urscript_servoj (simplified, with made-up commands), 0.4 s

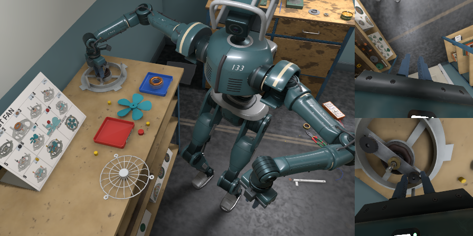R joints 51 97 -67 77 -82 76 158, 307 -657 70, 0 0 -100, -3 100 0, 33. L joints 86 71 -80 105 -90 97 -158, 429 366 149, 0 0 -100, 20 98 0, 20. Torso joints 413. Base. Camera 903 475 1065, -48 -45 -75, -67 74 -2
right: servoj([0.8907, 1.6959, -1.1610, 1.3484, -1.4334, 1.3264, 2.7621])
right: rq_move(178)
left: servoj([1.4999, 1.2351, -1.3917, 1.8266, -1.5622, 1.6861, -2.7529])
left: rq_move(209)
set_torso([0.413])
set_base([0.000, 0.000, 0.0000])

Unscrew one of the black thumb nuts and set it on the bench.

right: rq_move(254)
set_base([0.000, 0.000, -0.0003])
